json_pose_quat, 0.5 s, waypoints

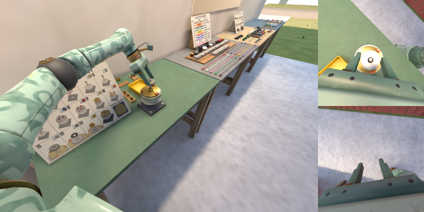R 368 -458 182, 1 -42 -91, -100 2 -2, 46. L 638 261 187, 8 -49 -87, -99 -16 0, 57. Base. Camera 149 28 521, 67 25 -70, 35 -94 0
{"right": {"position": [0.368, -0.458, 0.182], "rotation": [0.149, 0.683, -0.697, 0.158], "gripper": 0.046}, "left": {"position": [0.638, 0.261, 0.187], "rotation": [0.167, 0.737, -0.624, 0.199], "gripper": 0.057}, "base": [0.000, 0.000, 0.000]}

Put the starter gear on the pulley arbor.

{"right": {"position": [0.367, -0.458, 0.182]}, "left": {"position": [0.637, 0.259, 0.173], "gripper": 0.047}}
